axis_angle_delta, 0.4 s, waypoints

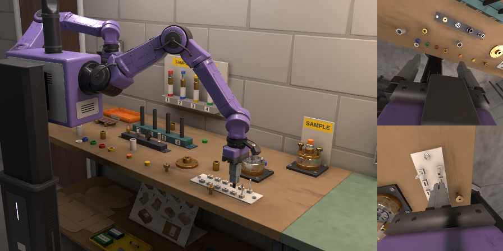R 204 -695 62, 0 0 -100, -99 16 0, 2. L 359 -5 307, 0 0 -100, 0 -100 0, 94. Base. Camera -957 -1215 646, 81 50 -30, 53 -85 2

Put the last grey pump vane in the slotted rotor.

right position: 14.5 3.1 9.6; rotation: 0.56 0.79 -0.26 0.2; gripper: 0.0
left position: 0.0 0.1 0.0; rotation: -0.90 -0.06 0.44 0.1
base: 0.0 0.0 0.0
